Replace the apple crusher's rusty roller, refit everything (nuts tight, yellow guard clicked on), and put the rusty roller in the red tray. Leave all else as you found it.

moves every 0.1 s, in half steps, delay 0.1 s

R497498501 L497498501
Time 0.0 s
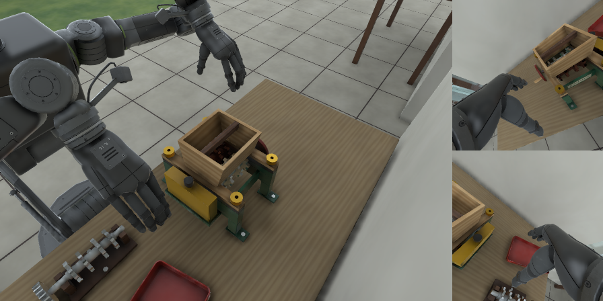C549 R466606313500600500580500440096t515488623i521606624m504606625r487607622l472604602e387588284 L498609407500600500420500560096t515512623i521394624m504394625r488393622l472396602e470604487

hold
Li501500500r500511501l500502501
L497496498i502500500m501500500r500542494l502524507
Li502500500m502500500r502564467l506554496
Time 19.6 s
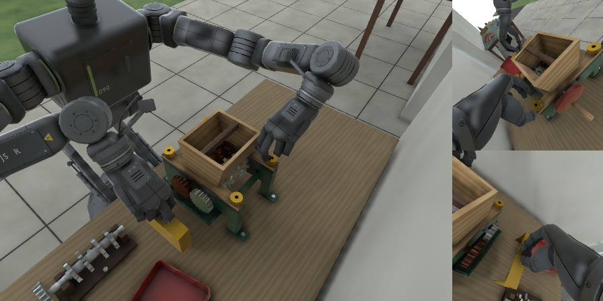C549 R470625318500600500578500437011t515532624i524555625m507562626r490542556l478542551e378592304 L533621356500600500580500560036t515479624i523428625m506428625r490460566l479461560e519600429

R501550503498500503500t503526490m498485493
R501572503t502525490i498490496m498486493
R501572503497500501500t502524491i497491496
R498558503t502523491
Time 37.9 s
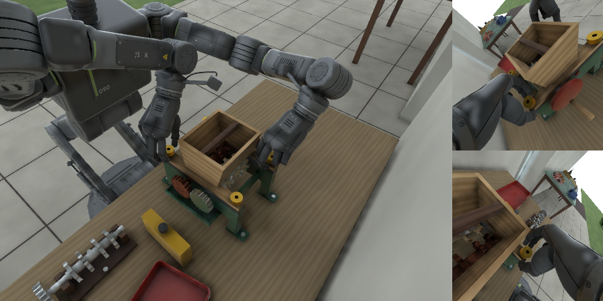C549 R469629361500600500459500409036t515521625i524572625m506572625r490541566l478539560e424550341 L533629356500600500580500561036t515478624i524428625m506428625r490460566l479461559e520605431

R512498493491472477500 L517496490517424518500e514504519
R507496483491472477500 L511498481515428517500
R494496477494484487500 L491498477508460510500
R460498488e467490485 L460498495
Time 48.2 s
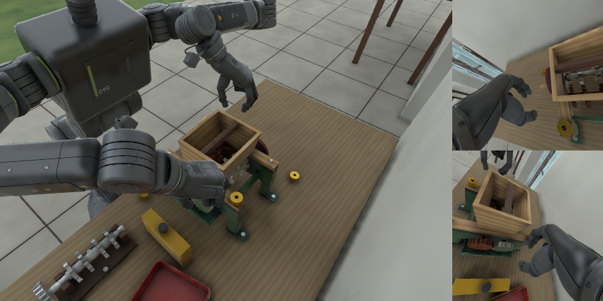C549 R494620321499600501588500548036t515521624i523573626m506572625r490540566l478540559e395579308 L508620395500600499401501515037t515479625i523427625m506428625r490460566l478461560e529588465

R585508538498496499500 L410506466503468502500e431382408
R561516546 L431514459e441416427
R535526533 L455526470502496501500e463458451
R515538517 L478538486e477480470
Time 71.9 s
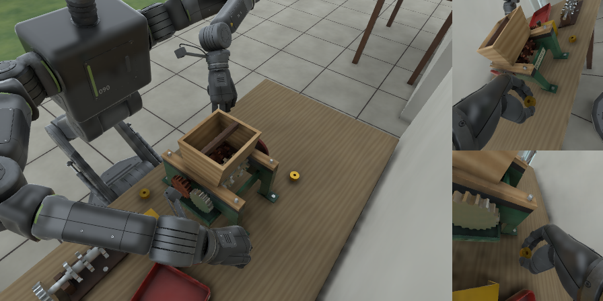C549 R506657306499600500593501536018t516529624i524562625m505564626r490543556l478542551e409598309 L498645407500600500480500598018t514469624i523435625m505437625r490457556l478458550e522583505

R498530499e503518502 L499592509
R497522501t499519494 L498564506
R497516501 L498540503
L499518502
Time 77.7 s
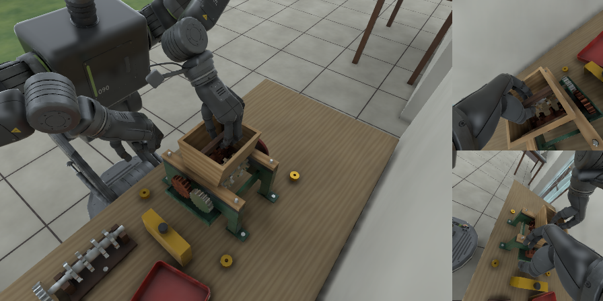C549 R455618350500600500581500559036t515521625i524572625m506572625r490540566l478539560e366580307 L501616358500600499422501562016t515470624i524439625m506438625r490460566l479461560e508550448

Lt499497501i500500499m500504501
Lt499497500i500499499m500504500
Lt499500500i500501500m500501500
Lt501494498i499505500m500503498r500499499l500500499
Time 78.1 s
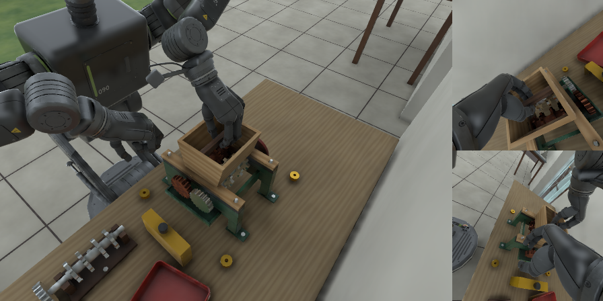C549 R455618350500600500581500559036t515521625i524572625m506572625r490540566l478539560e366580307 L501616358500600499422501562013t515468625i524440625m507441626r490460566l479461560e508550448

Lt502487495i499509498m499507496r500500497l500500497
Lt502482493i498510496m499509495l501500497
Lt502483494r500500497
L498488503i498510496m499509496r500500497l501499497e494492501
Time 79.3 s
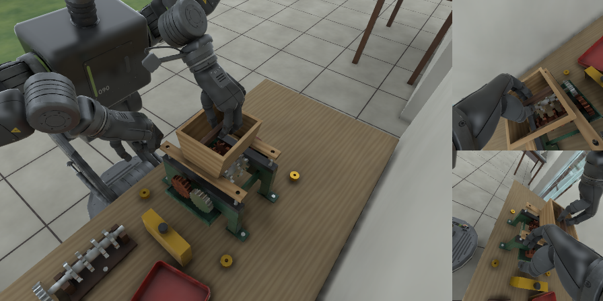C549 R455618350500600500581500559036t515521625i524572625m506572625r490540566l478539560e366580307 L501607358500600499422501562009t515466624i523442626m505442625r491459557l479460552e506547449

hold
hold
L514484522r500498499l500499499
L533476544
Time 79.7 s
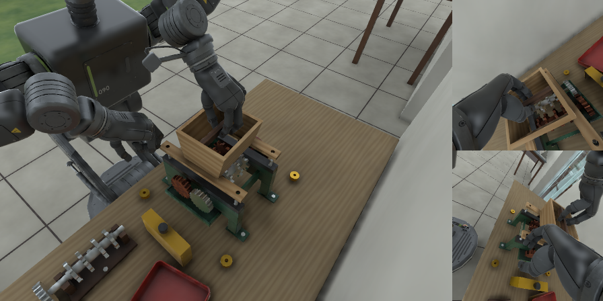C549 R455618350500600500581500559036t515521625i524572625m506572625r490540566l478539560e366580307 L501607358500600499422501562009t515466624i523442626m505442625r490459557l478459551e506547449

R501496503 L556476574e529506582
L570486597e535514603
L576492609499502502500e535524617
L576496609e531534619
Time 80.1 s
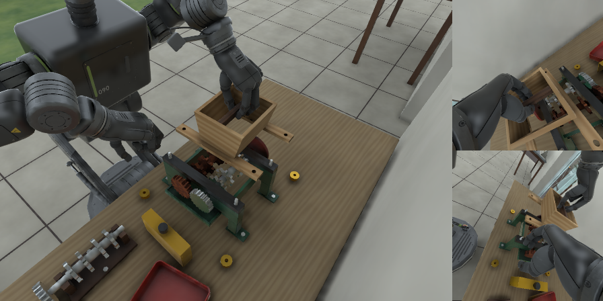C549 R456618350500600500581500559036t515521625i524572625m506572625r490540566l478539560e366580307 L514604375500600499422501562009t515466624i523442626m505442625r490457556l478458551e512550470

L576498609e525542618
L576496609e517548615
L576496609500500500500e509554612
L575496608
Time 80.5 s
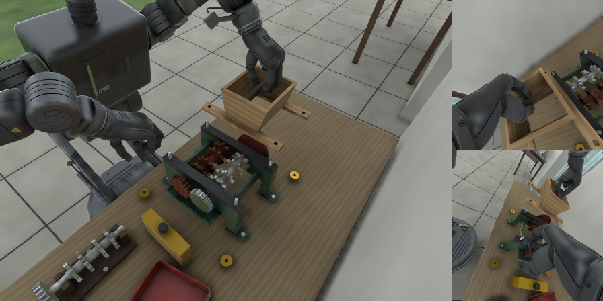C549 R456618350500600500581500559036t515521625i524572625m506572625r490540566l478539560e366580307 L527604394499600498422501563009t515466624i523442626m505442625r490457556l478458551e516556487

L576496609500502500500e504576602
L575498608500502500500
L576502606
L572508601500500500500
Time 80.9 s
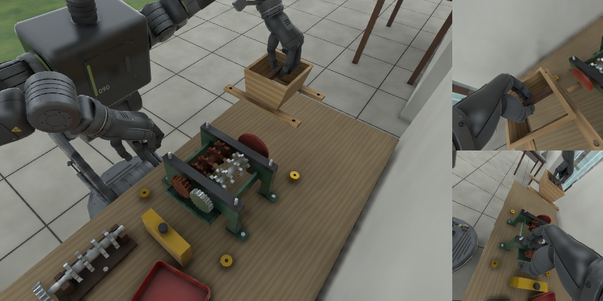C549 R456618350500600500581500559036t515521625i524572625m506572625r490540566l478539560e366580307 L542604415499600497423501564009t515466624i523442626m505442625r490457556l478458551e516570507

L566524592500500500500
L558542582
L548564568500500500500
L540584558t501483494i499510496m500507497
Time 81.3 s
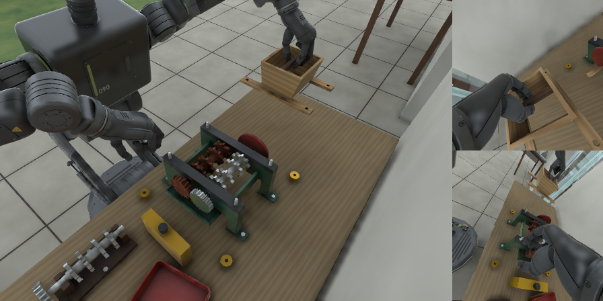C549 R456618350500600500581500559036t515521625i524572625m506572625r490540566l478539560e366580307 L556613434499600497423501564009t515466624i523442626m505442625r490457556l478458551e512587522

L535602548
L531610543
L528606538
L524594533
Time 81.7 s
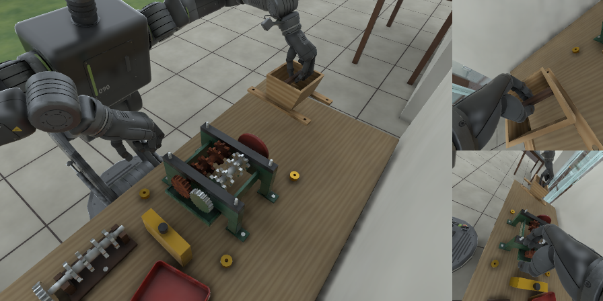C549 R456618350499600500581501559036t515521625i524572625m506572625r490540566l478539560e366580307 L562631442498600497423500564009t514466624i524443625m506442625r490457556l478458551e509595527

L517570526
L509546516498500499500
L503528507
L499520502
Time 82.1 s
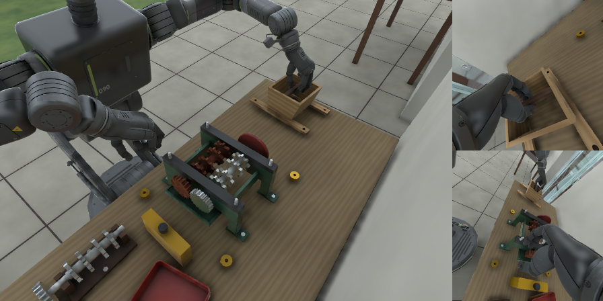C549 R456618350499600500581501559036t515521625i524572625m506572625r490540566l478539560e366580307 L566645446498600497423501564009t514466624i524443625m506442625r490457556l478458551e507599531

L497510501
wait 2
Lt501491497i499505498m500504498
R497496501 Lt500501500i500501500m500501500
Li500499500m500499500
Lt500501500i500498500m500498500
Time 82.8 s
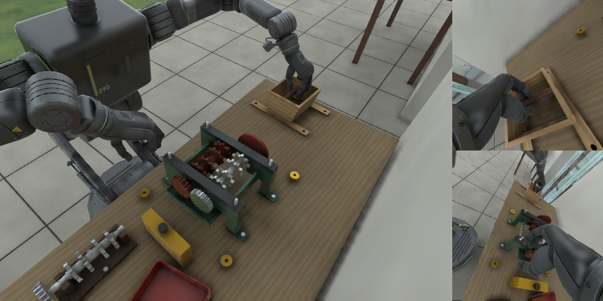C549 R456618350499600500581501559036t515521625i524572625m506572625r490540566l478539560e366580307 L566648447499600497423501564010t514467624i524443625m506441625r490457556l478458551e506600531

Lt500502500i500498500m500498500
R499498502 L498494499t500503500i500497500m500497500
R506500509500498500500 L498472499t501508500i500490500m500491500r500501504l500501503
R516502516500496500500 L498446499t501510500i500488500m500489500
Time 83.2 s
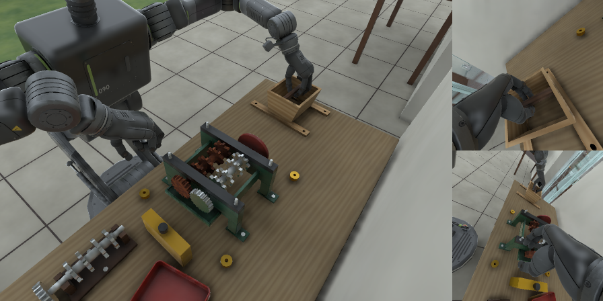C549 R456617350499600500581501559036t515521625i524572625m506572625r490540566l478539560e366580307 L566647447499600497423501564017t514470624i524439625m506438625r490457556l478458551e506600531

R528504526500494500500 L496416495500502500500t501507500r500502507l501502506
R535504533500492500500 L492402487500506500500r500500504l500501503
R541502542500492500500 L485404468500516500500r500499503
R548502547501492498500e566478506 L476420450501526498500r500500502l500500502
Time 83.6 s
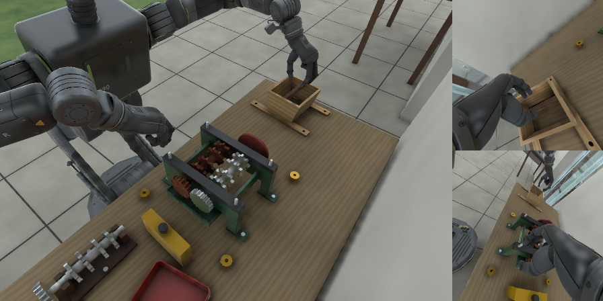C549 R462618356499600500578501563036t515521625i524572625m506572625r490540566l478539560e373578307 L565632445499600496425501566035t515478624i524428626m506428625r490459563l478460556e507598530

R551504549501490498500 L467444427501538498500e528456458
R553504547500490500500 L459464407501548498500e533452450
R551502549500490500500 L453480391500554500500r500501501l501500502e537450438
R551502549499490497500 L447492382500560500500r500501501e540456426
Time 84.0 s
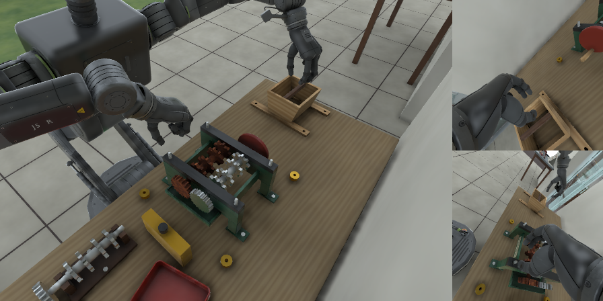C549 R473619365499600500574501568036t515521625i524572625m506572625r490540566l478539560e387574309 L559622430499600498445501584036t515479624i524428626m506428625r490459564l478460558e513590522

R551504549499490497500 L446498379500562500500r500501501e541464417
R551502549501490498500 L445496377498562499500r500500501e541470407
R551502549500490500500 L445498377498562499500e539474396
R550506548500490500500 L444498378498562499500e535482386
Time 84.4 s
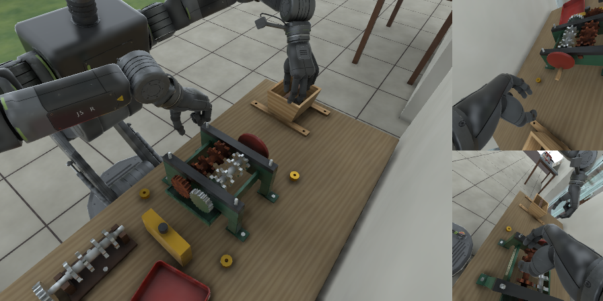C549 R485621376499600500568501573036t515521625i524572625m506572625r490540566l478539560e406572314 L548622403498600499489501599036t515479624i524428626m506428625r490460566l479461559e523581501

R546508546499490497500 L446498379499562497500e531492379
R541516539501492498500 L446498379499562497500e525500370
R532524531501494498500 L445498377498562499500e514504360
R522532522501496498500 L446498379500560500500
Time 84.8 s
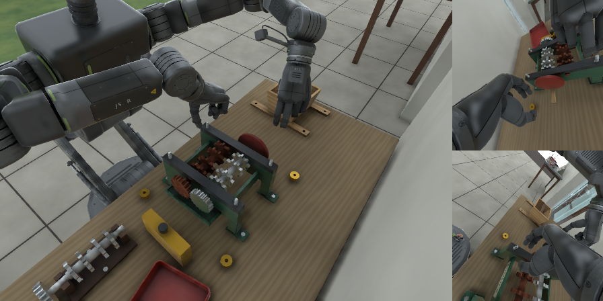C549 R493624384499600500564501577036t515521625i524572625m506572625r490540566l478539560e417573319 L538622379499600500531501595036t515479624i524428626m506428625r490460566l479460559e528580475

R511538512 L449510389500556500500
R506536506500498500500 L454524404498548499500
R501532506 L469544436498534499500
R499528504 L482554466498518499500e495528451
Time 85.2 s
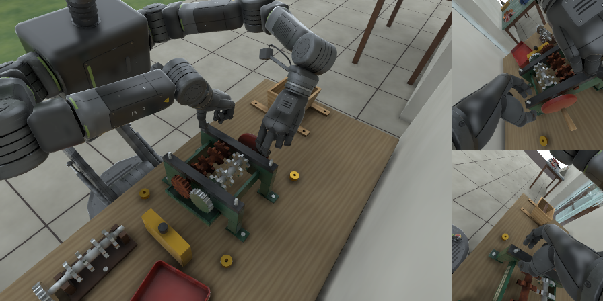C549 R495631386499600500563501578036t515521625i524572625m506572625r490540566l478539560e421577320 L530626360499600500560501580036t515479624i524428626m506428625r490460566l479460559e526585452

R498526503 L493556488
R497524501 L497546498498502499500
R497516501 L499530502
hold
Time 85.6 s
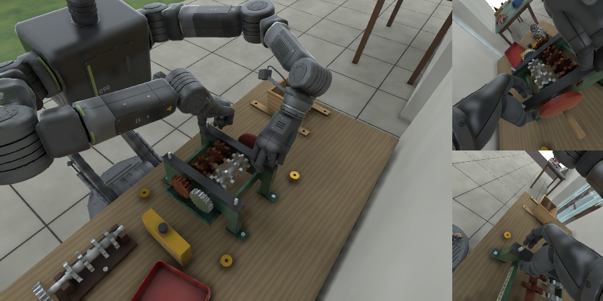C549 R495636386499600500562501578036t515521625i524572625m506572625r490540566l478539560e421578319 L529635359499600500563501578036t515479624i524428626m506428625r490460566l479460559e527588450

hold
hold
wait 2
R497498498
hold
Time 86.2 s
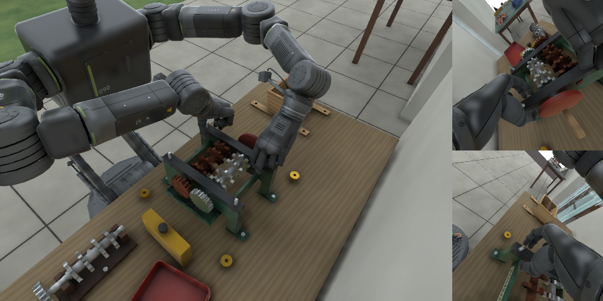C549 R495636386499600500563501578036t515521625i524572625m506572625r490540566l478539560e421579319 L529636359499600500563501578036t515479624i524428626m506428625r490460566l479460559e527589450

hold
hold
Rt500504500i500497500m500498500 Lt500498501i500503500m500503500
Rt500506500i500495500m500496500 Lt500496501i500506500m500505500
Rt500506500i500495500m500496500 Lt500496500m500505500
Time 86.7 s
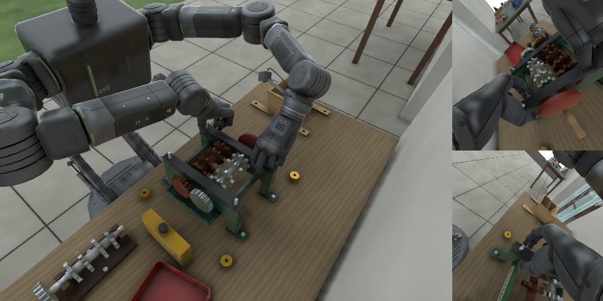C549 R495636386499600500563501578031t515524625i524570625m506571625r490540566l478539560e421579319 L529636359499600500563501578032t515477625i524431626m506430625r490460566l479460559e527589450

Rt500505500i500495500m500496500 Lt500494500i500506500m500505500
Rt500505500i500495500m500496500 Lt500494500i500506500m500505500
Rt500505500i500495500m500496500 Li499501500m500505500
Rt500505500i500500499m500496501 Lt500498500m501500500
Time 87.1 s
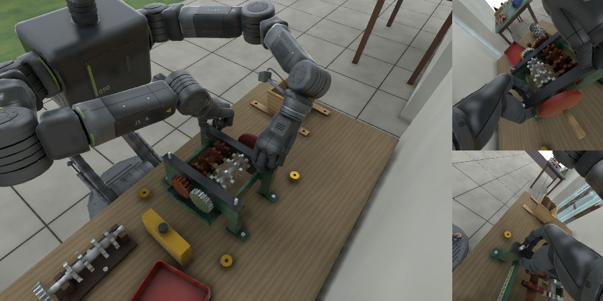C549 R495636386499600500563501578022t515529625i524566626m506566625r490540566l478539560e421579319 L529636359499600500563501578022t515472625i524435626m506435626r490460566l479460559e527589450

Rt500506498i499496499m500498499 Lt501488496i499508497m500506497r500500499l500500499
Rt502518494i498489497m500492497r500500497l501501498 Lt502476491i498515495m500512494r500500497l500500497
Rt503530488i498483495m500487494l501500497 Lt504467486i498519493m499517492
R497496501t504533486i498482494m500485493r500500497 L497494501i497518494r500500497
R497484501t504533485i498481493m499485493r500500497l501500497 L497484501i497518494r500500497l501499498
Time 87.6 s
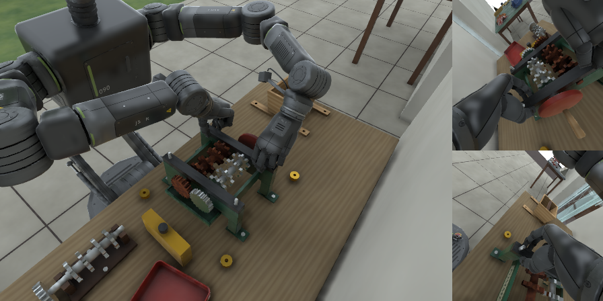C549 R495636386499600500563501578019t515531624i524564626m506565625r490540564l479539558e421579319 L529636359499600500563501578019t515470624i524436625m507436625r490460563l479460557e527589450

R497470501m499485493r500500497 L497470501l501499498
R497460501r500500497l500500498e495480504 L497460501r500500497l501499498
R496458502r500500497l500500498 L496458502r500500497l500500498
R498458503 L497456501
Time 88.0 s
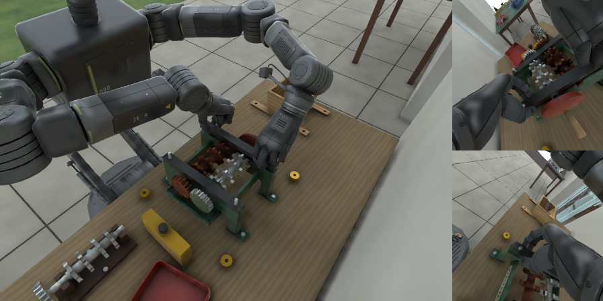C549 R495632386499600500563501578018t516531624i525564625m507564625r490540561l479539555e420577319 L529632359499600500563501578018t515470624i524437625m506437625r490460560l479459555e527588450

R499458502r500501497l500501498 L497456501r500499497l500500498e492474490
R497470501 L497470501e494482491
L497484501
Rr499501499l500501498 Lt503468486r499499499l500499499
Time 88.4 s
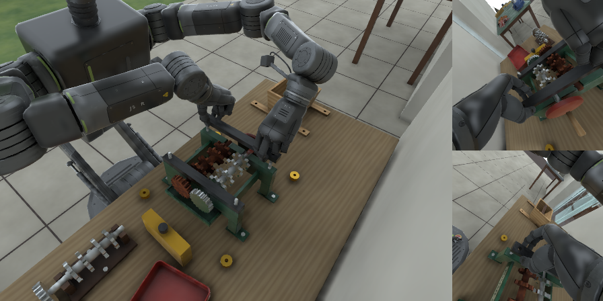C549 R495625386499600500563501578018t516531624i525564625m507564625r490541558l479540553e419574320 L529625359499600500563501578018t515470624i524437625m506437625r490459557l479459552e526584449

hold
hold
R512484525r500501499l500501499 L513484523
R528474552 L529474551
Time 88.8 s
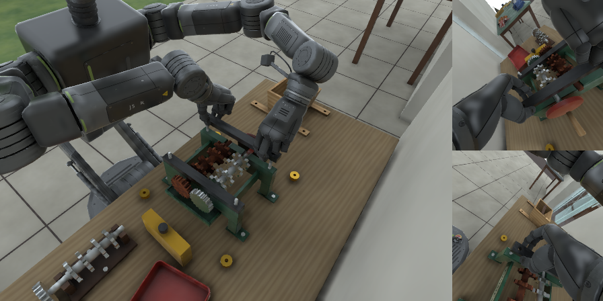C549 R495625386499600500563501578018t516531624i525564625m507564625r490541557l478541551e419574320 L529625359499600500563501578018t515470624i524437625m506437625r490458556l478458551e526584449

R544476589e566480559 L545476588
R548488614e577478576 L548488614e517500593
R552494631e583480592 L553494629e514502605
R551496633 L552496634
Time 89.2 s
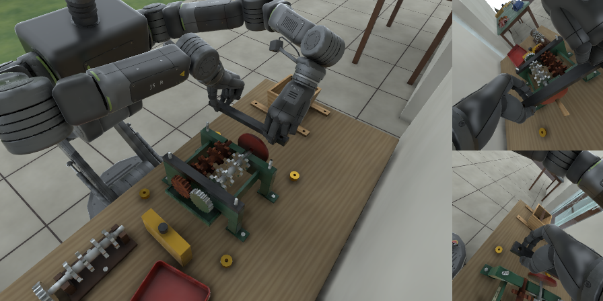C549 R503622400499600500563501578018t516531624i525564625m507564625r490542556l478542551e430570330 L537622373499600500563501578018t515470624i524437625m506437625r490458556l478458551e528583462

R550502627e582518596 L550502627
R546512618 L545512617
R537538595 L536536594
R529564572e554570553 L529564572e497530551
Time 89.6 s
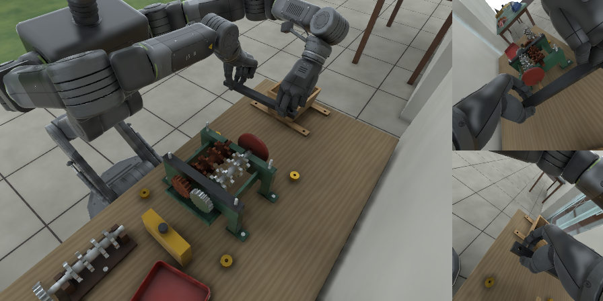C549 R513624424498600499562502578018t516531624i525564625m507564625r490542556l478542551e445571348 L547624398499600499562501578018t515470624i524437625m506437625r490458556l478458551e529586481

R516596544e544602525 L519596544e499538533
R510618524e535628509 L510618524e502546518
R506628513e523626506 L507628512e504552508
R505622511e515624510 L505620511e503548502
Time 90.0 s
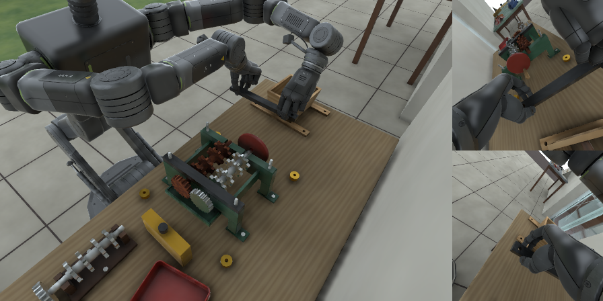C549 R517641435499600499563501578018t516531624i525564625m507564625r490542556l478542551e454588355 L552641408499600500562501578018t515470624i524437625m506437625r490458556l478458551e529593489

R502594508e507604512 L502592508e501538498
R498566506e501580510 L501562506e502526497
R498540503e499550509 L499538502
R496528502 L497526501
